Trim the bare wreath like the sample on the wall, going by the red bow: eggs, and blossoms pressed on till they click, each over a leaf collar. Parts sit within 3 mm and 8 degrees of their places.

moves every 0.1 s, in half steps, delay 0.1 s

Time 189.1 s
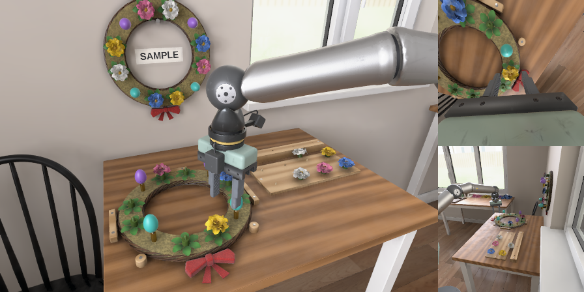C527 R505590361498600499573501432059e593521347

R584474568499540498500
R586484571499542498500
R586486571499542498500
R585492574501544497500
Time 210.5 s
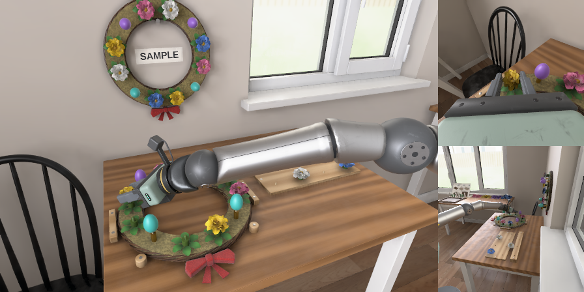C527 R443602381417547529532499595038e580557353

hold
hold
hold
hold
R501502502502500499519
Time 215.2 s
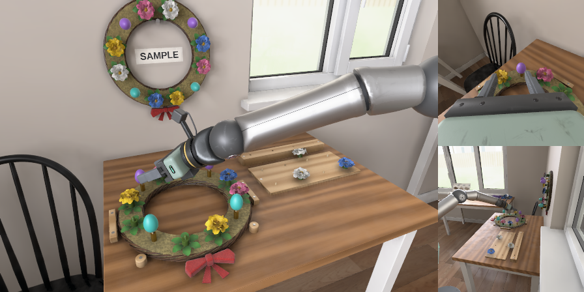C527 R463589388421553531539503592060e592525353

R605494556483518484500
R606494557483520484500
R604500554485520483500
R603500556485520483500
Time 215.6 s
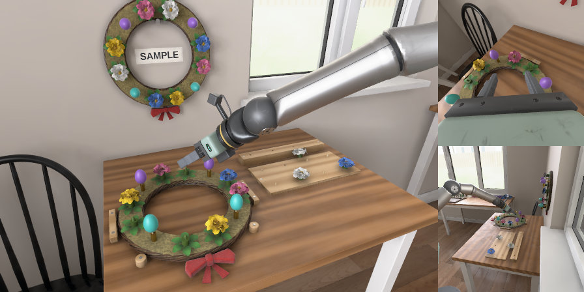C527 R486588400433565535552509585060e605509361

R603502556486522485500
R604502558486522485500e552462528
R602504559486522485500
R602504559486524485500
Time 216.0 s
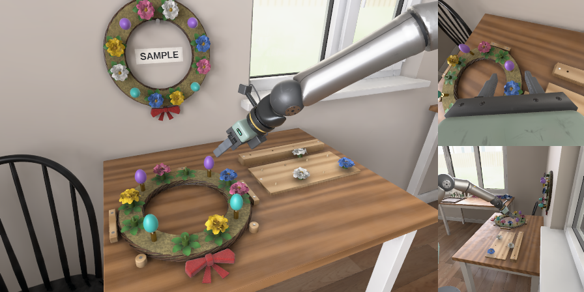C527 R507588411444575537565511575060e614502365

R602506559488524484500
R602506559488524484500
R603508561489524483500
R602508559490524485500
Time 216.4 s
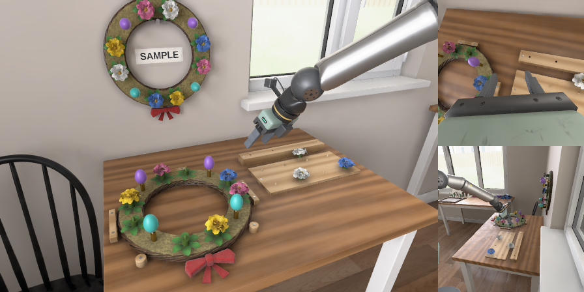C527 R532589425462584538580509559060e627496372

R601510560491524487500
R601512562493522486500
R601516560493522486500
R595520558494520487500
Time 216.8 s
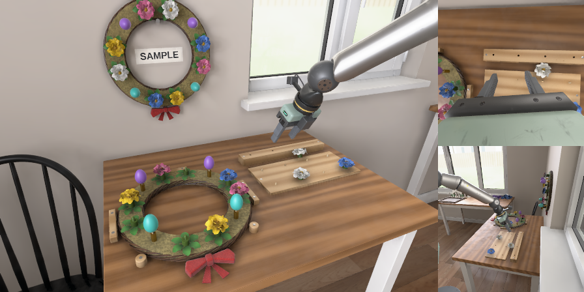C527 R552591437476589538589504546060e633494375

R582526554496516491500
R565530546497510495500
R535534530
R511532514
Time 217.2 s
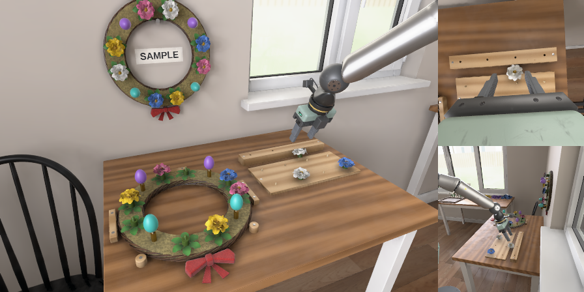C527 R569597447485591537593501536060e638494379

R500520504
hold
hold
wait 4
R501516502
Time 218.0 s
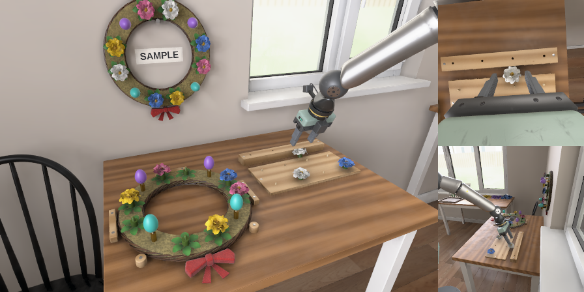C527 R569601448485591538593500536060e637495381

R500530504
R498538505
R498536505
R499532507
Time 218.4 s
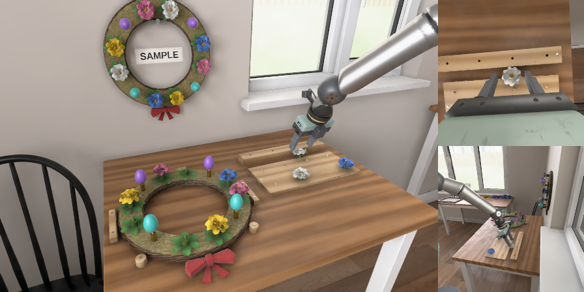C527 R569606449485591537593500536060e634498383

R498524505
R499514503
hold
hold
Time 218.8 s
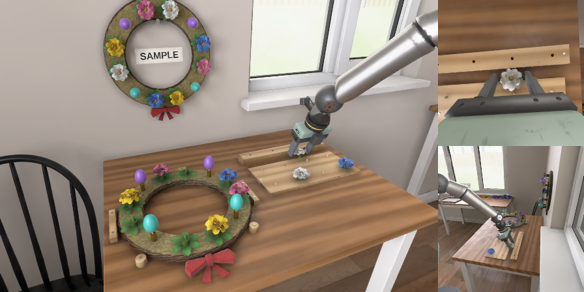C527 R569612450485592537593500536060e632500385

R500498500502500499479
hold
hold
hold
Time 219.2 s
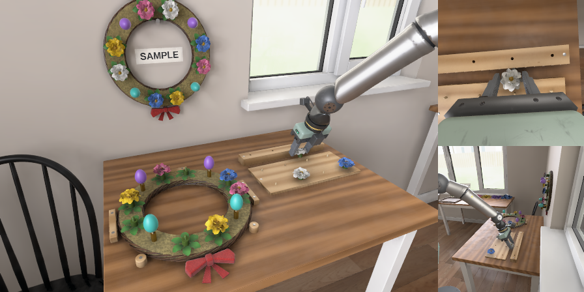C527 R569611450485591538593500536047e631500384

hold
hold
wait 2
R500500500500500500497
R500500500500500500496
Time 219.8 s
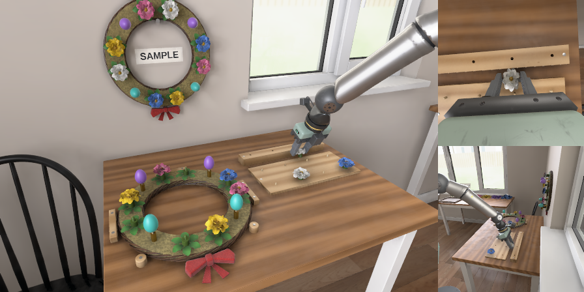C527 R569611450485591538593500536039e631500384

R500500500500500500509
hold
hold
hold
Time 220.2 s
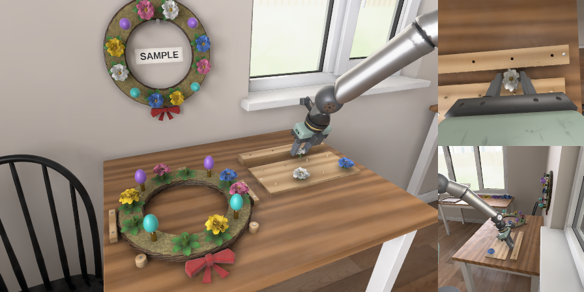C527 R569611450485591538593500536039e631500384

hold
R500482500
R499464498
R492448497
R479438493500498500500
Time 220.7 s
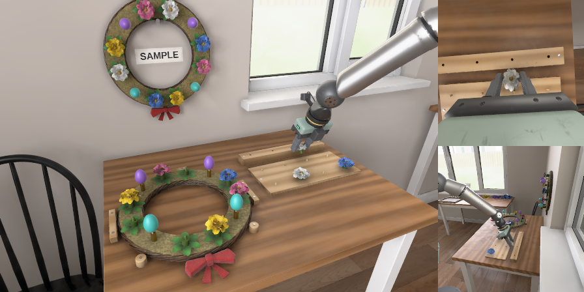C527 R568605450485591538593500536039e634498383

R452432483502490504500
R422432473504484507500
R404444467504480509500
R393458463506476508500
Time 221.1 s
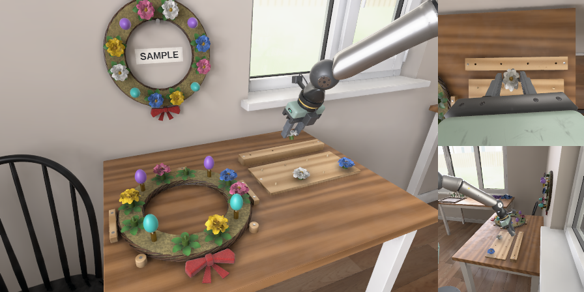C527 R555591446479590538590502544039e635496380

R388470461507472510500
R385476460508472512500
R385482460511474513500
R384490459511474513500
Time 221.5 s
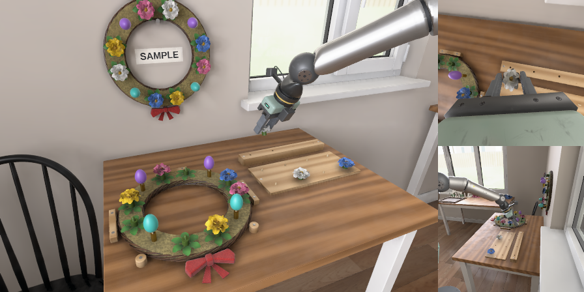C527 R531585438465586538579505562039e628499380

R384494459512472512500
R385500460512474512500
R384506459512474512500
R385512460513476514500
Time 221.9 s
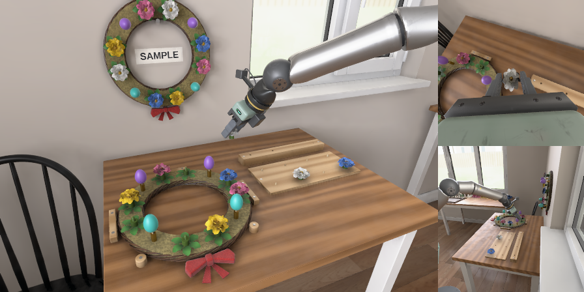C527 R505584429450579536564505577039e617508380

R388520461513478514500
R395530462512480512500
R412544470511484508500
R433554477507490505500
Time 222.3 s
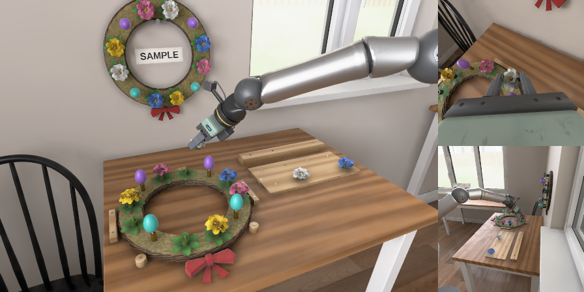C527 R481590421439571534551502586039e603522379

R463550487
R487540495
R498520501
hold
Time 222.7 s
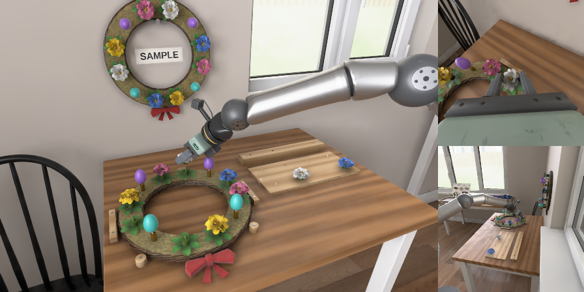C527 R474599418437569534548501588039e596533377

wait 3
R500500500
hold
hold
R500506500
R503512501
R503516501
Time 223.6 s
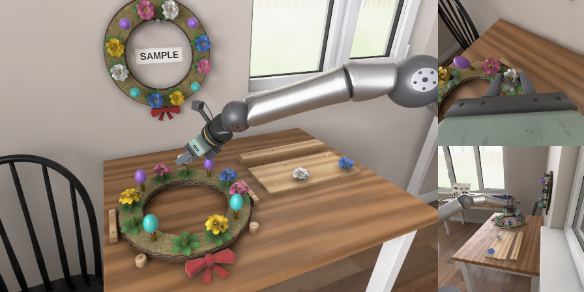C527 R474600418436569534548501588039e595534377

R500514500
R499514498
R499516498
R499516498
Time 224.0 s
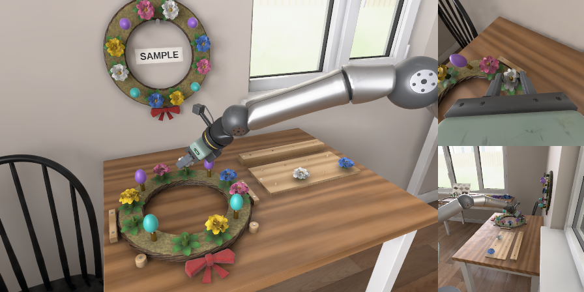C527 R474602418436569534548501588039e595534377

hold
hold
hold
hold
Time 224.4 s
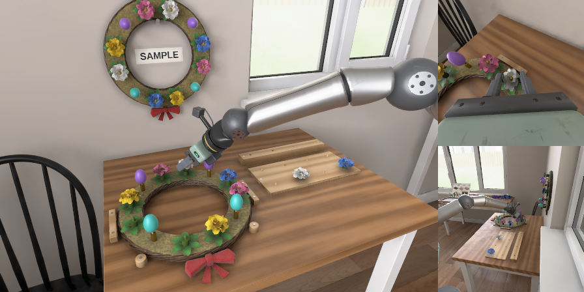C527 R474604418436569534548501588039e595535377

R500502500500500500519
hold
R500500500
hold
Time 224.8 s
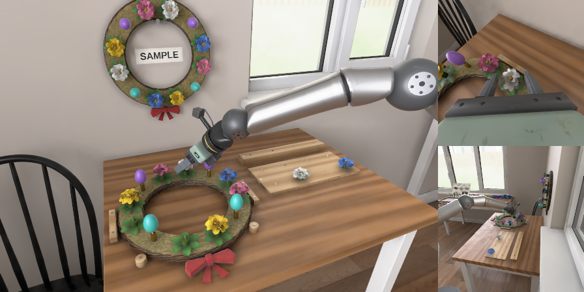C527 R474604418436569534548501588058e595535377

R500496500
R500484500
R503470501
R503466501
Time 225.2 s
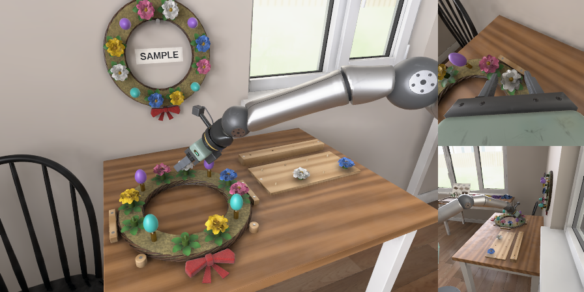C527 R474602418436569534548501588058e595535377

R502470499
R500482500
hold
hold
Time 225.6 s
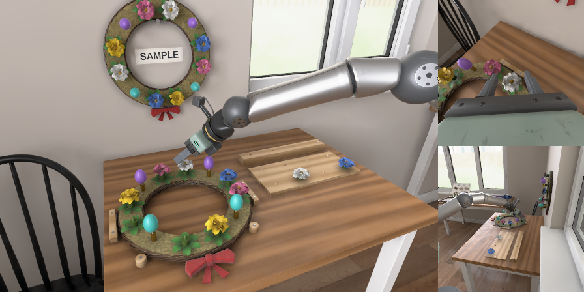C527 R474597418436569534548501588058e596532377

R500500500500500500460
R500500500500500500460
R500500500500500500460
R500500500500500500481
